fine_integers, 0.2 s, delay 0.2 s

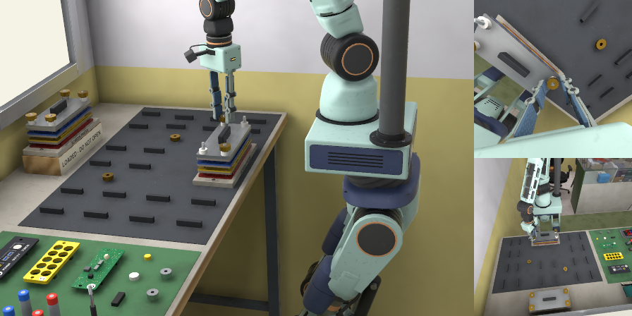R 364 -91 109, 0 -1 -100, 85 -52 0, 35. Base. Camera -194 1584 776, 27 -87 -41, -96 -28 -5
36415,-9099,10891,27387,15297,-56,3472,0,0,0

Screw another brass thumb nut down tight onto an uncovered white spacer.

36456,-9128,10955,17921,25715,-17,3475,18,-9,1
